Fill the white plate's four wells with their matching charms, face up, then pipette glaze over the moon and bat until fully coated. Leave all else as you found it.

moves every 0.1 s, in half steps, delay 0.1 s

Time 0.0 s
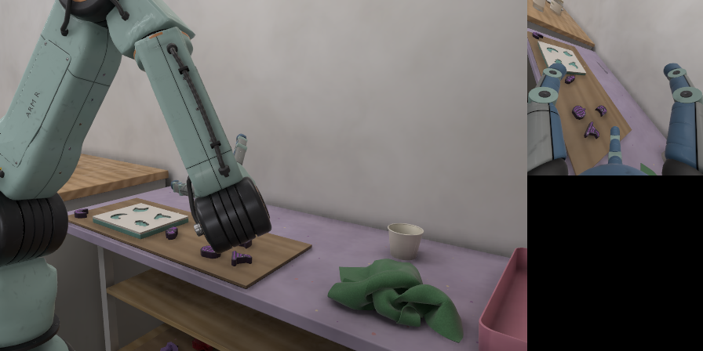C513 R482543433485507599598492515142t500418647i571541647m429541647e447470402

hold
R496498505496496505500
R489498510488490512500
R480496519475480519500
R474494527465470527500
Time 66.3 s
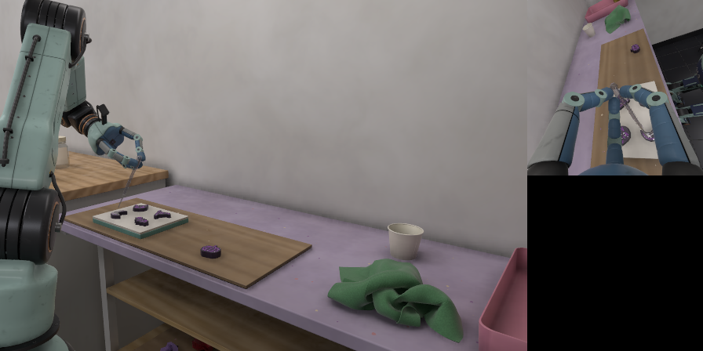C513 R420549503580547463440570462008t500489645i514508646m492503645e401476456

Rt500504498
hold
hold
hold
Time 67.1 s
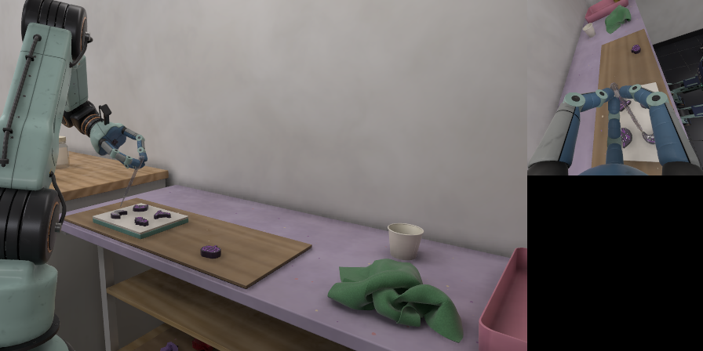C513 R422549502580548463440570462007t500490645i514508646m492502644e401476455

hold
Rm507500497
hold
hold
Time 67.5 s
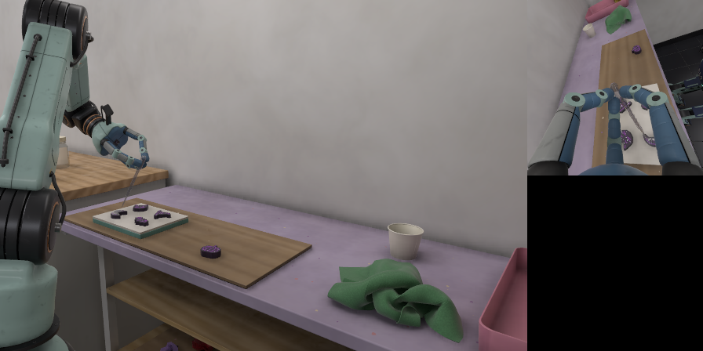C513 R422549502580547463440570462007t500490645i514508646m493503644e402476455

Rt500507497i486492493m511497495
Rt500509496i483491491m513496493
Rt500509495i483491490
Rm513496493
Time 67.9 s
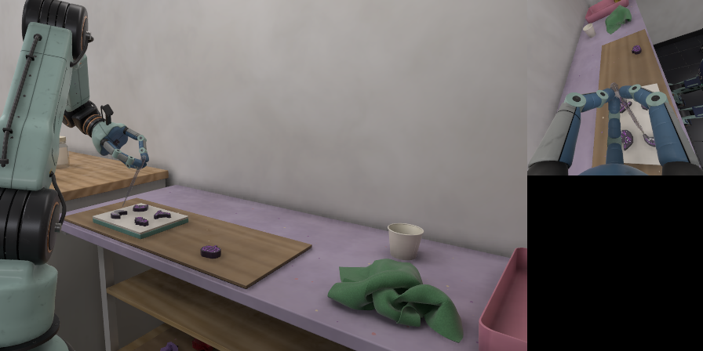C513 R422549502580547463440570462005t500491645i513508646m493502644e402476455

Ri483491490
hold
hold
R513494495
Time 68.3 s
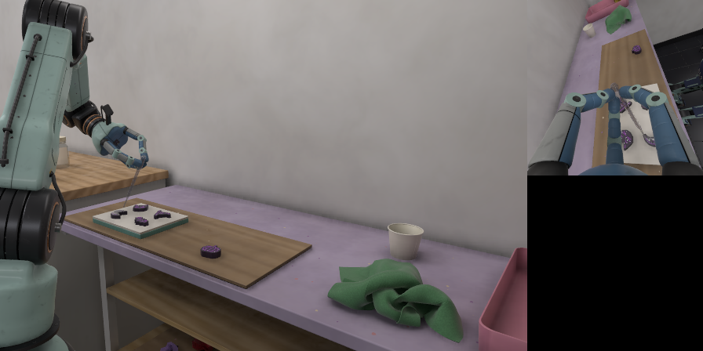C513 R422549502580547463440570462005t500491644i513508646m493502644e402476455

R531488491
R551480487501498498500
R564476482
R575474478
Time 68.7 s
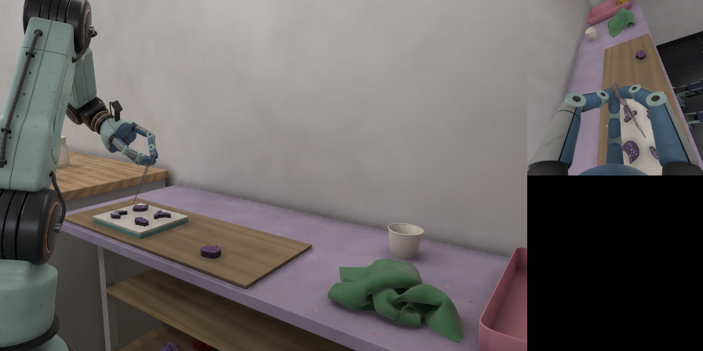C513 R431546500580547464441571461005t500491644i513508646m493502644e405474452

R582476477502500501500t500507496m514497493
R592480475503498499500
R596486475
R604492473503498499500
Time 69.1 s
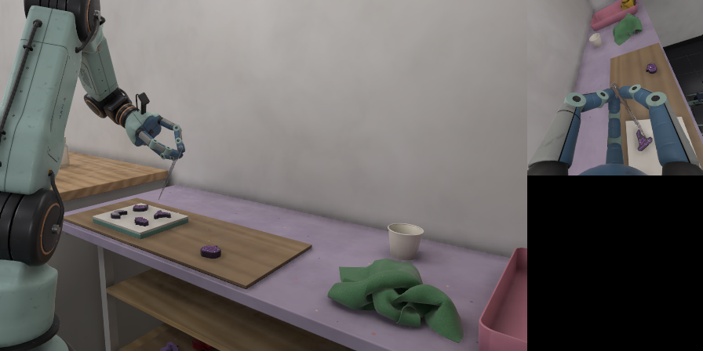C513 R450541495580548465441571462005t500491644i513508646m493502645e412469443

R607496472
R611498472
R609500473503498499500
R611498472
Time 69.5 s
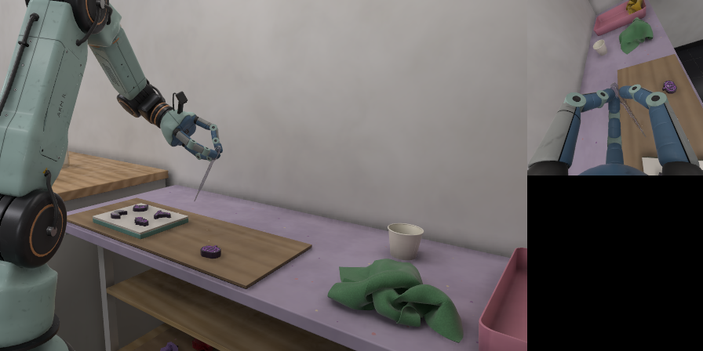C513 R473541489580548465441572463005t500491644i513508646m494502645e418467435

R610498471501496498500m514498492
R610498471
R610498471503498499500
R609498473
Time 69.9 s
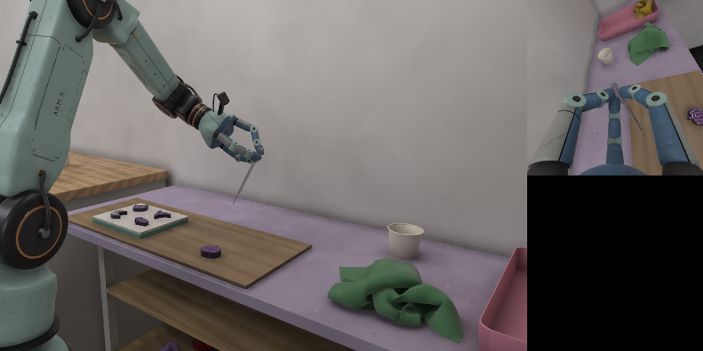C513 R497540482581549467441572463005t500491644i513508646m494502644e422466431

R611500473504498497500
R611500472
R611500472503496499500
R611498472
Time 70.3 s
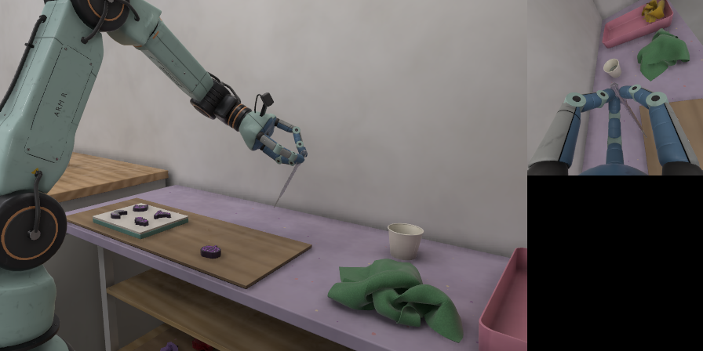C513 R522540476581549468442573464005t500491644i513508646m494502644e427467432

R609498473
R611500472501498498500i482492490m514499493
R613500472503498499500
R611500472503498499500
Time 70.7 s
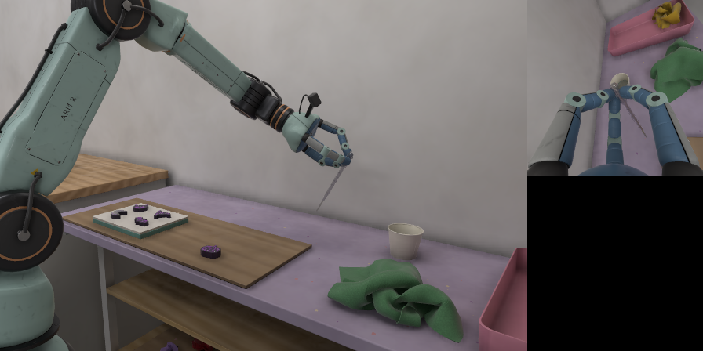C513 R546540470582549470442573464005t500491644i513508646m494502644e435471434

R611498472
R613498472502496496500
R611500473504496497500
R611500473
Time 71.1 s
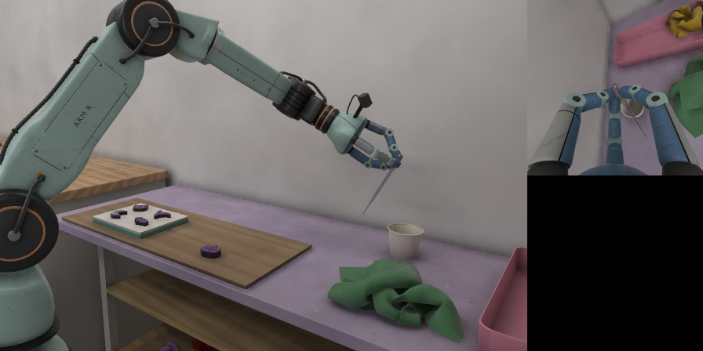C513 R570540464582550472443574465005t500491644i513508646m494502644e448478436

R606500473
R591502477503498499500t501506497i482491489m514499493
R568502484
R537500493
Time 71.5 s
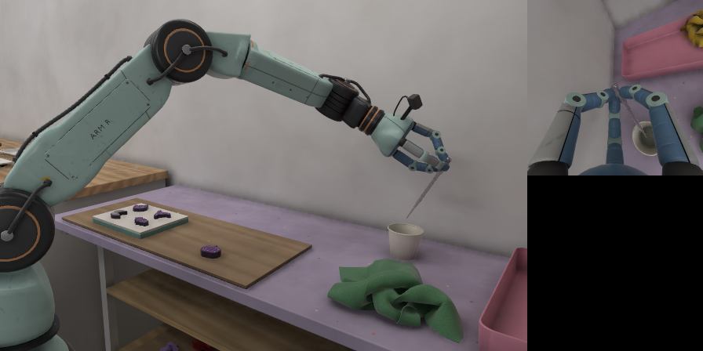C513 R591540458582550473443575466005t500491644i513508646m494502645e461488437

R512500499
hold
hold
hold
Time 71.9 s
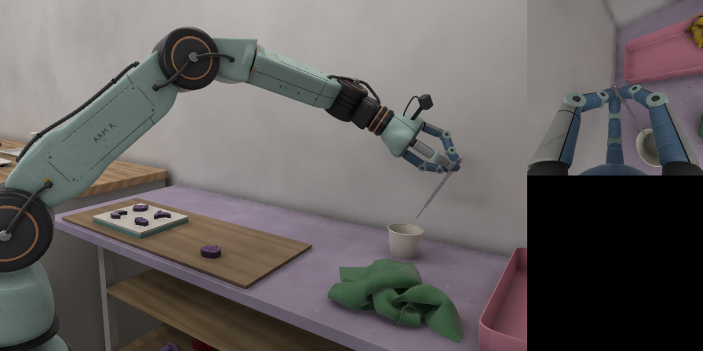C513 R594540457583550474444575466005t500491644i513508646m494502645e465491437

R495514502
R488530506
R485546508
R482554509
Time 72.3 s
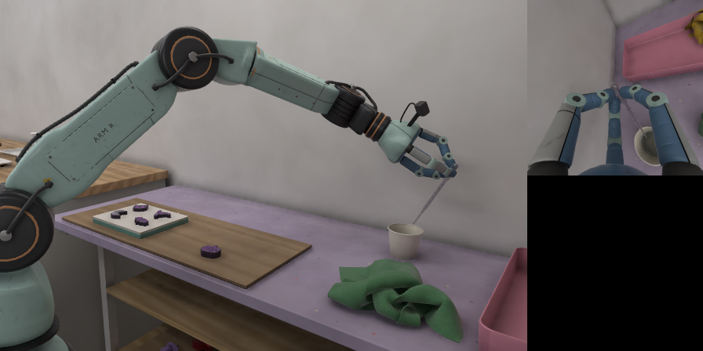C513 R592544458583550474444575465005t500491644i513508646m494502645e464491437

R482554509
R483548507
R487538505
R489526504
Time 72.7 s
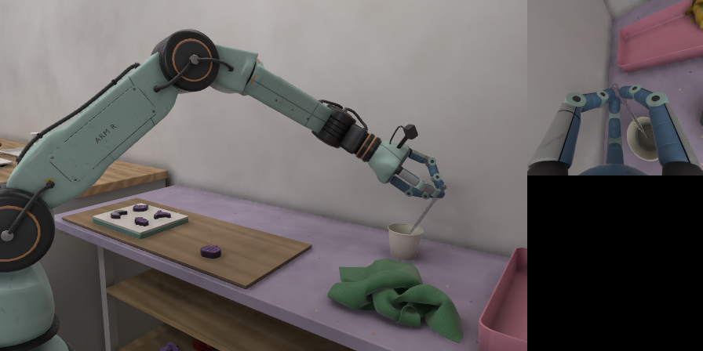C513 R588556460583550474444575465005t500491644i513508646m494502645e464491439

R495514502
hold
hold
hold
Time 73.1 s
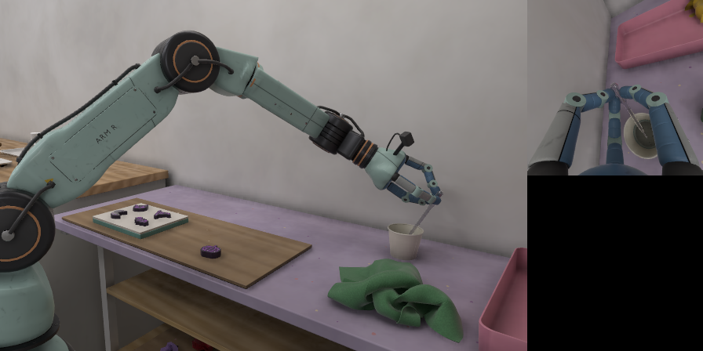C513 R587558460583550474444575465005t500491644i513508646m494502645e464492439

Rt501502499i485493491m510502496
Rt501500501i488495494m506502498
Rt501499501i491496496m504502499
Rt500499500i493497496m503502499
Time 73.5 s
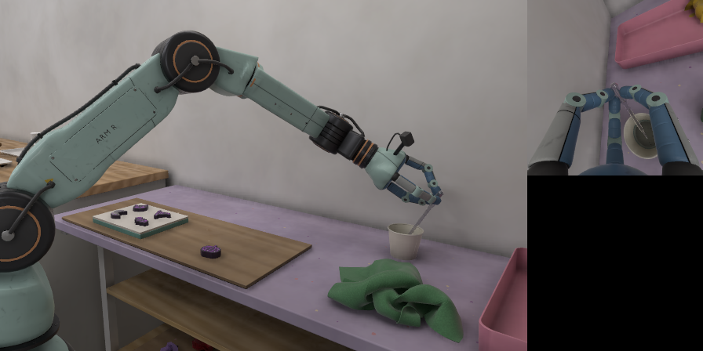C513 R587558460583550474444575466006t500490645i513508646m493503645e464492439

Rt500499500i494497497m502502499
Rt500499500i495498498m501503500
Ri496498498
Rt500498501m501502501
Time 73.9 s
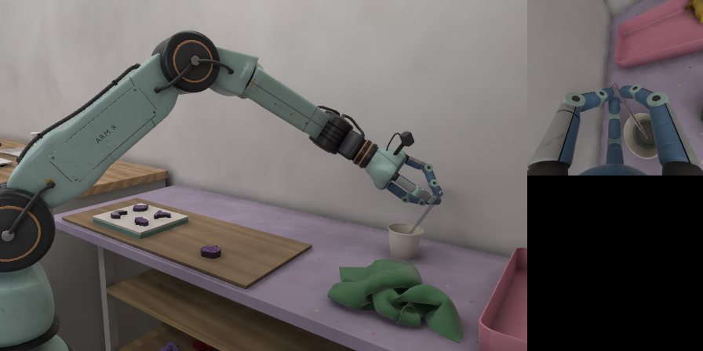C513 R587558460583550474444575466008t500489645i514509647m492503645e464492439

Ri497498499
Rm501502500
Rm500502500
Ri497498499m500501500
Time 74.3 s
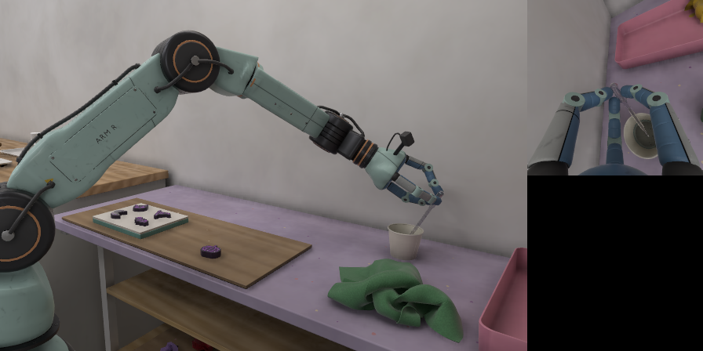C513 R587558460583550474444575466010t500488646i515509647m491504646e464492439

hold
hold
Rm501502500
hold
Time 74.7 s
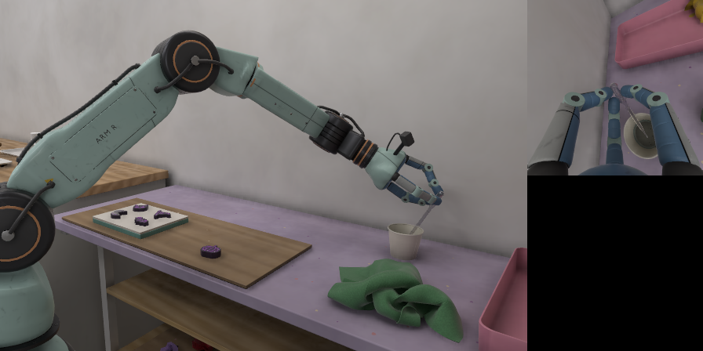C513 R587558460583550474444575466011t500487646i515509647m491503646e464492439

hold
hold
hold
R505486498
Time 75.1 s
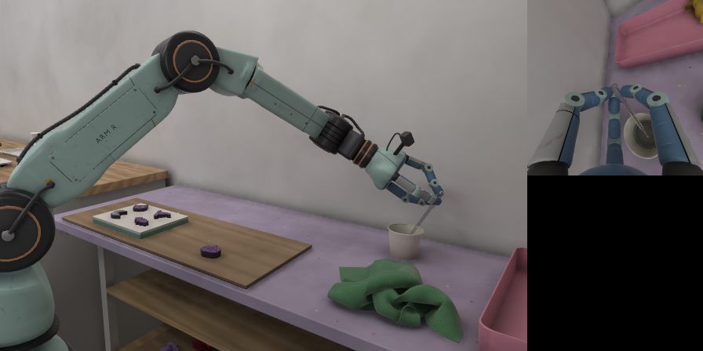C513 R587558460583550474444575466011t500487646i515509647m491503646e464492439

R511468496
R518450495
R523440493
R526436492
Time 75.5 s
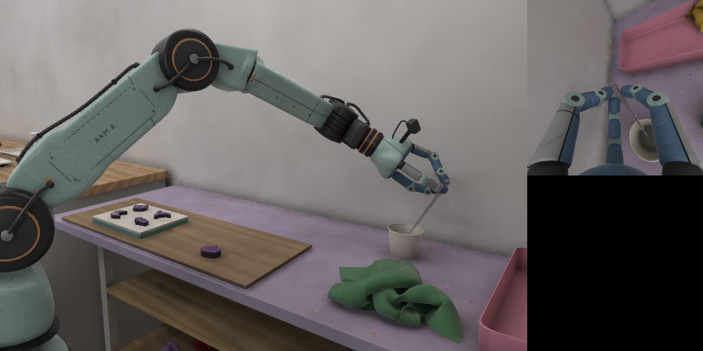C513 R590550459583550474444575466011t500487646i515509647m491504646e464491438

R519436493
R488442501499500497500
R454452509
R418474518498502499500
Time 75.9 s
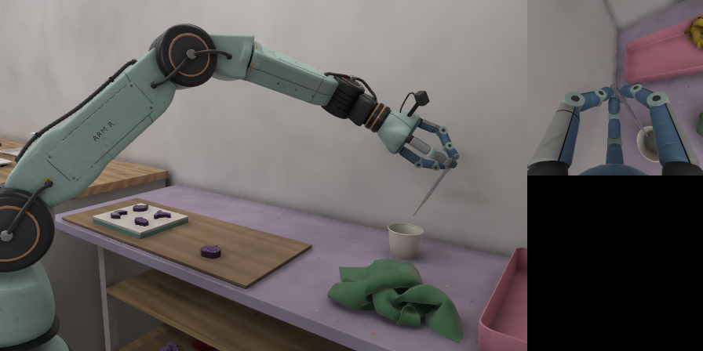C513 R591537459583549474444575465011t500487646i515509647m491504646e463490437

R397494521497502501500
R386504525497502501500
R387506523497502501500
R389508524
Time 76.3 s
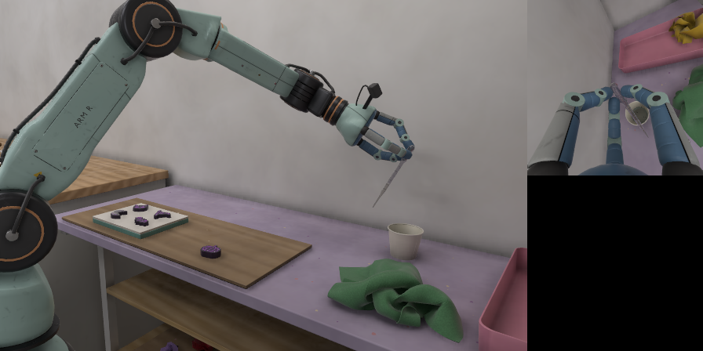C513 R568535464583548472444575464011t500487646i515509647m491504646e449478435

R389508524498502504500
R387506523496504503500
R387506523
R389508524
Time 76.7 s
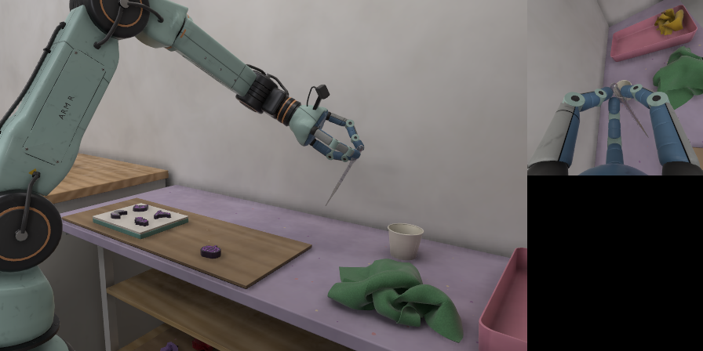C513 R544536469583548470444574463011t500487646i515509647m491504646e435470433

R389508524497502501500
R386508525496504503500
R388508526
R389508524
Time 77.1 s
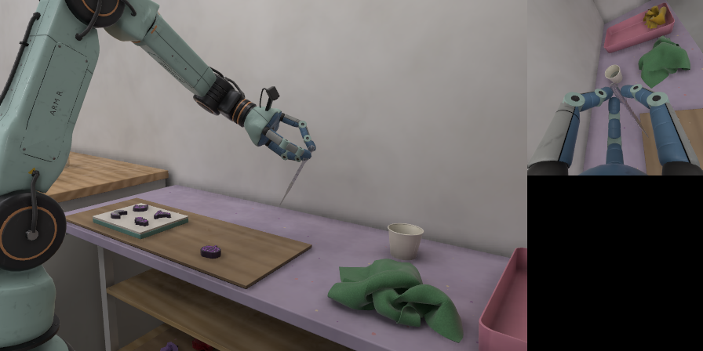C513 R519537474582548468443573463011t500487646i515509647m491504646e426466429

R387508523497502501500
R386506525496504503500
R386508525
R390510525
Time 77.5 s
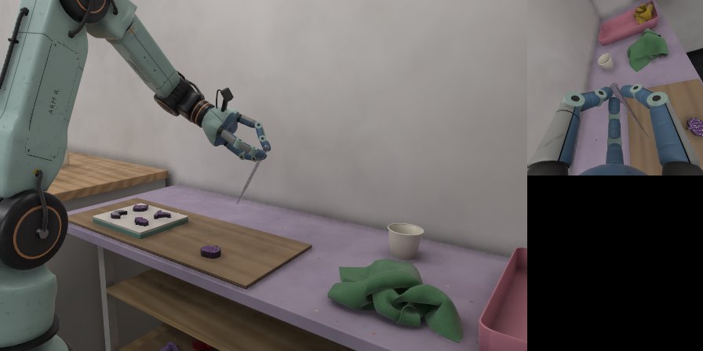C513 R494538479581548467442573462011t500487646i515509647m491504646e421464427

R397512524497502501500
R400516523
R408520520497504501500
R415522519
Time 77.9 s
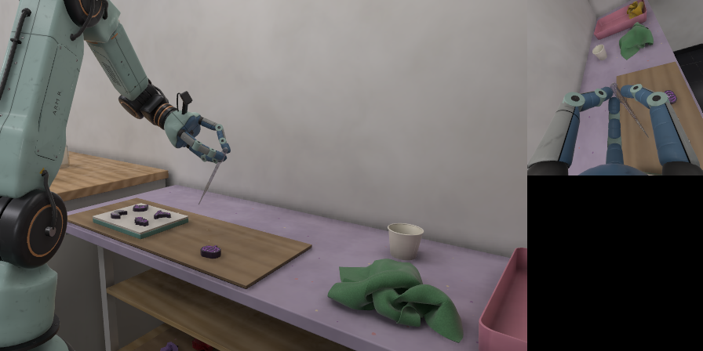C513 R472540484581547466442572462011t500487646i515509647m491504646e418465430

R420524519
R424524519498502504500
R432526516496502503500
R447522512
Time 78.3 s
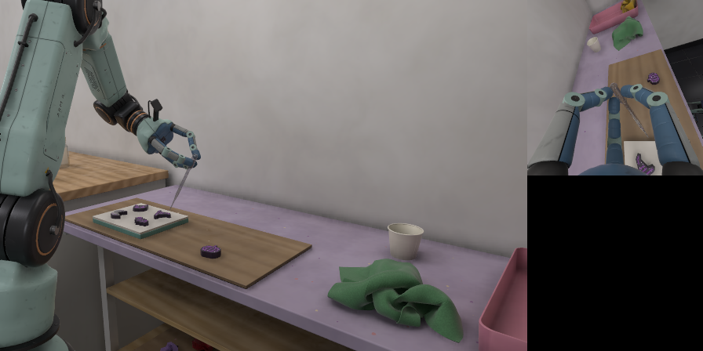C513 R455545487581547464441571461011t500487646i515509647m491504646e415467437

R463516509
R480508504
R495502502
hold
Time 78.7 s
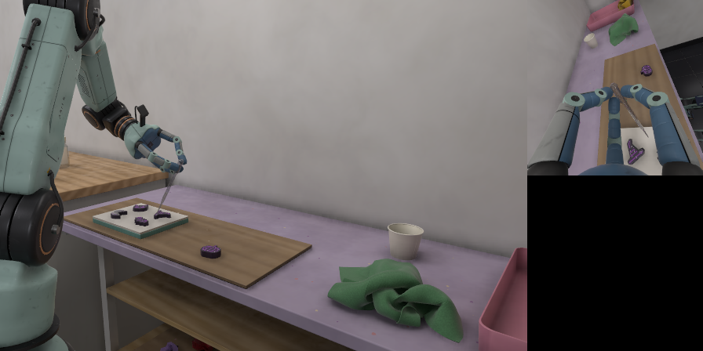C513 R448548489581547463441571461011t500487646i515509647m491504646e413468441

hold
hold
R488504492
R478506485
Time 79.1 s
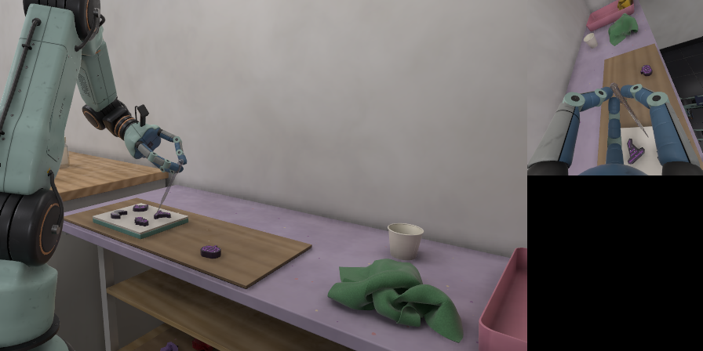C513 R448548489580547463441571461011t500487646i515509647m491504646e413468441

R474506481
R476506482
R486504489
hold
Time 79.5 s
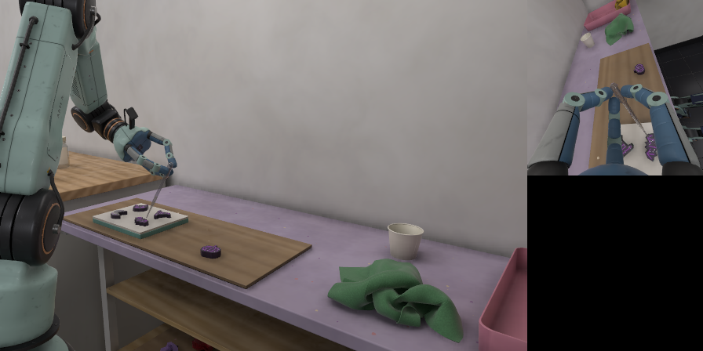C513 R442549485581547464441571461011t500487646i515509647m491504646e411468440

hold
hold
R502500501500502500500t500501499i496497498m501501499
Rm502501499
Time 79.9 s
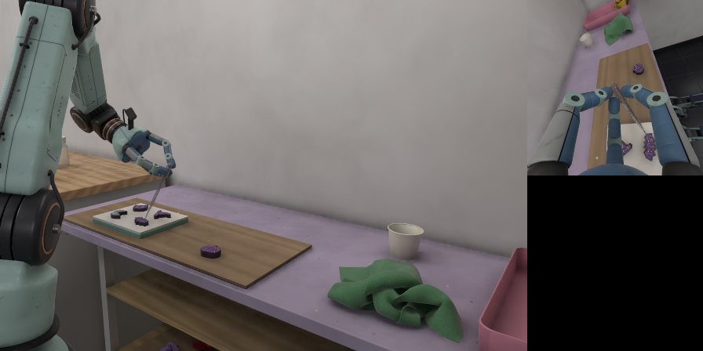C513 R442549485580547463441571461011t500487646i515509647m491504646e411468440

hold
hold
hold
hold
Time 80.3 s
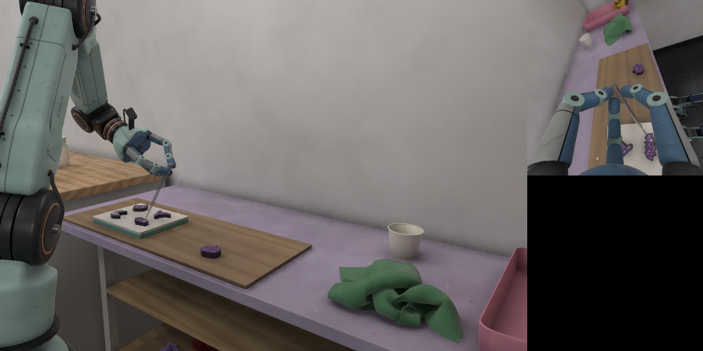C513 R443549485580547463441571462010t500488646i515509647m491503645e411468440

hold
R495500502
R488498501
R488498501
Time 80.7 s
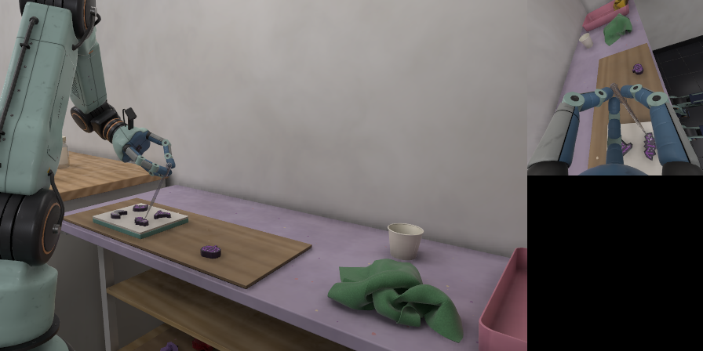C513 R442549485580547463441571462010t500488646i515509647m491503645e411468440

R492498503
hold
hold
R500500500
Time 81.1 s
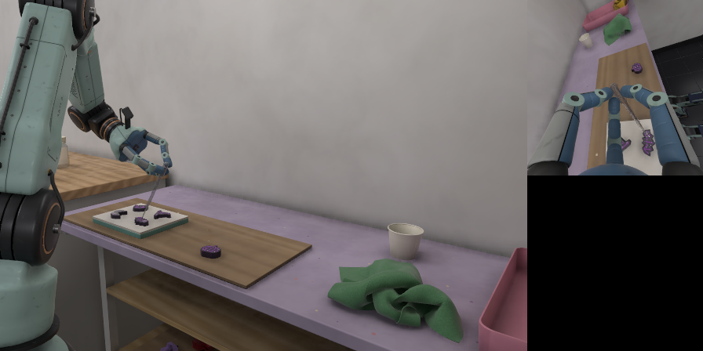C513 R440549485580547463441571461010t500488646i515509647m491503645e411468441

hold
Rt500501500i495497498
R497498501m503500500
R496498500499500502500m503500499
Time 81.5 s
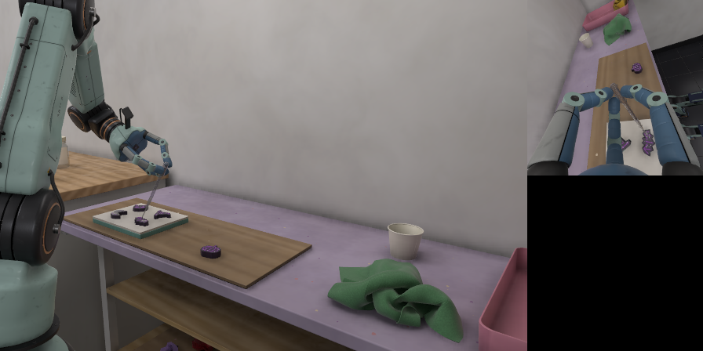C513 R440549485580547463441571462010t500488646i515509647m491503645e411468441

hold
hold
Rt500502499
Rt500501499
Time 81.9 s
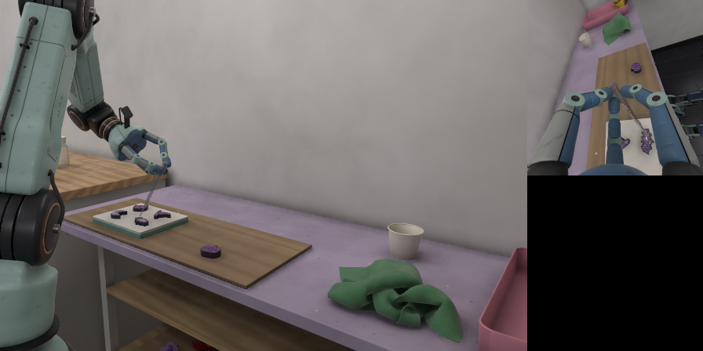C513 R440549485580547463440570461009t500488646i514509647m492503645e411468441

hold
hold
R495498506
R489498510
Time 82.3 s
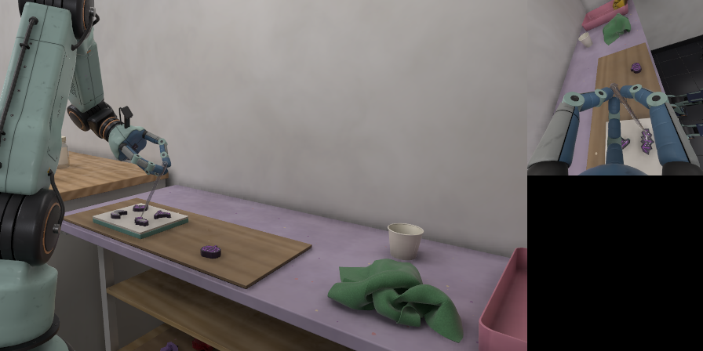C513 R440549485580547462440570461009t500488645i514509647m492503645e411468441

R489498510
R492498507
hold
hold
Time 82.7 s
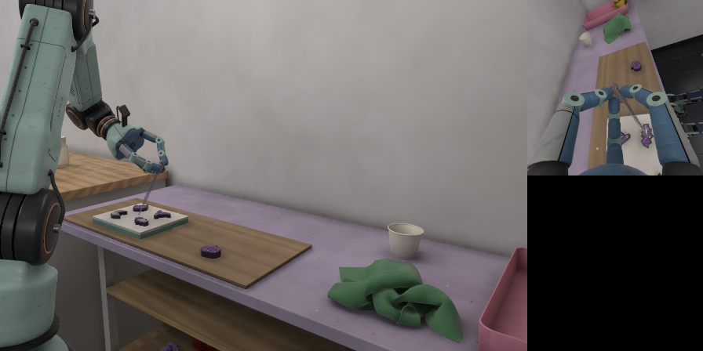C513 R438548487580547462440570461009t500488645i514509647m492503645e410469442

hold
Rt500502500i494496497m503500499
R497500501
Rt500502499
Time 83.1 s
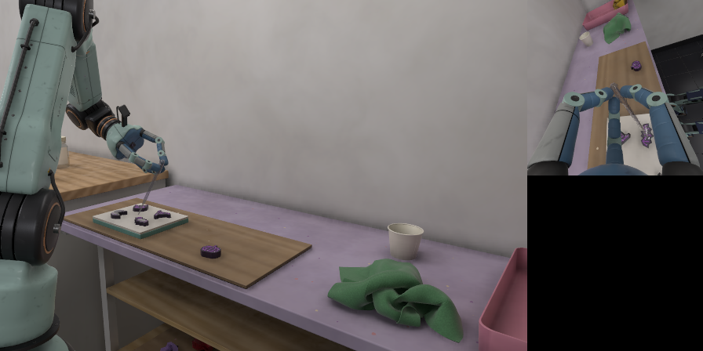C513 R438548487580547462440570461009t500488646i514509647m492503645e410469442

R499500502t500502499m504500498
hold
hold
Rm503500499
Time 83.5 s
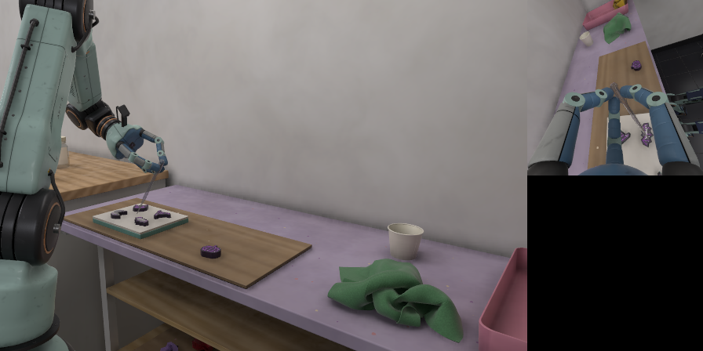C513 R437548488580547462440570461008t500489646i514509647m492503645e410469442

hold
hold
R496502503
R493502505
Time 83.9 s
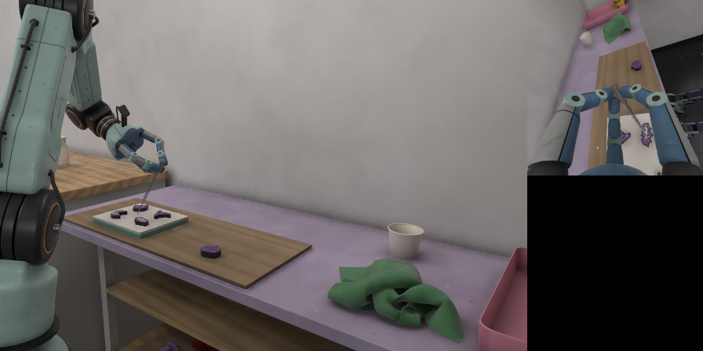C513 R437548488580547462440570461008t500489646i514508647m492503645e410469442

R495500506
R498500504
R499500502
hold
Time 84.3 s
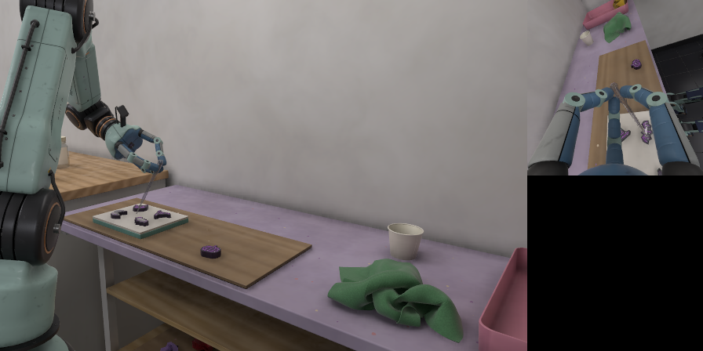C513 R436548489580547462440570461008t500489646i514508647m492503645e409469443

hold
hold
R500500500503498499500t500504498i491495495m506499497
Rt500505498i490495495m507498497
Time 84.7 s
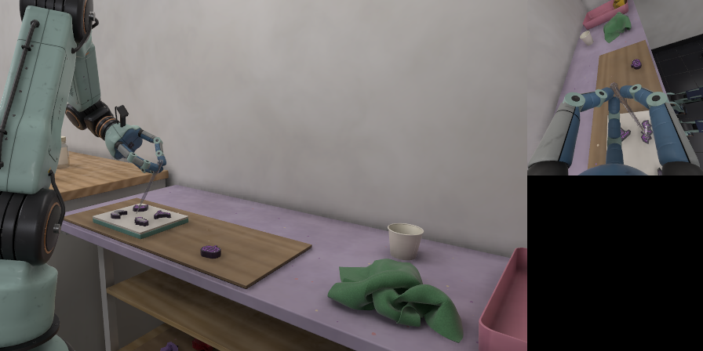C513 R436548489580547463440570461008t500489645i514508647m492503645e409469444

R498500499500500500500
hold
R500500500i490494495
hold
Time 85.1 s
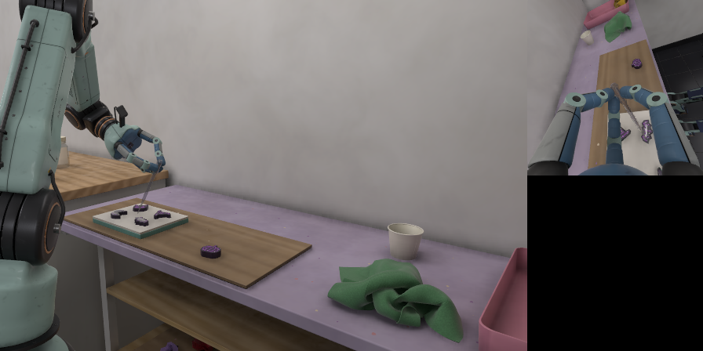C513 R436548489580547463441571461007t500490645i513509646m493502645e409469443

hold
R502502501t500504498m507499497
R504502502
hold
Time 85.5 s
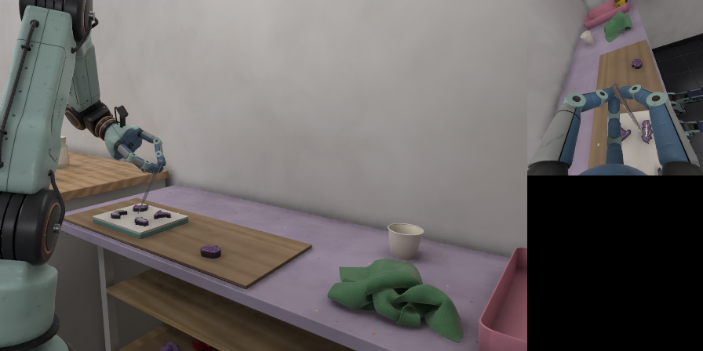C513 R436549489580547463441571461006t500490645i513508646m493502645e409469443

hold
hold
R500502500t500507496i486492493m511497494
Rt500509495i484491491m514496492
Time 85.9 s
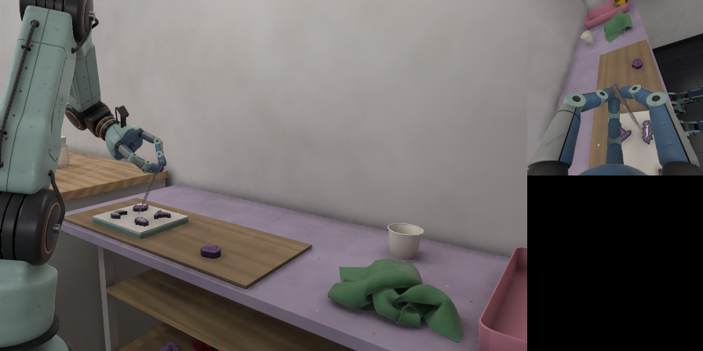C513 R437549489580547463441571461006t500490645i513508646m493502645e409469443

Rt500510495i483490491
Rm514496492
Ri483490490
Ri484490490
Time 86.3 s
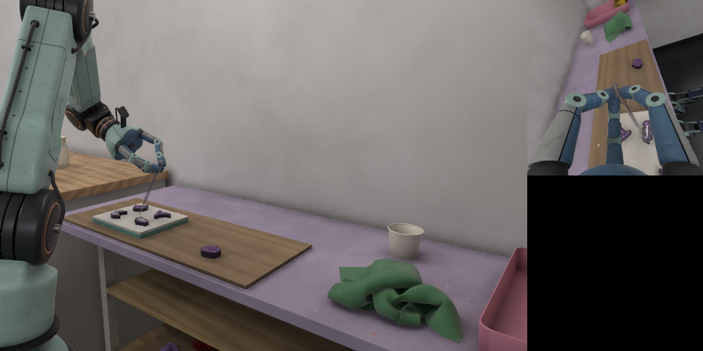C513 R437549489580547463441571461005t500491645i513508647m493502644e409469444

hold
hold
R514494498
R529486494
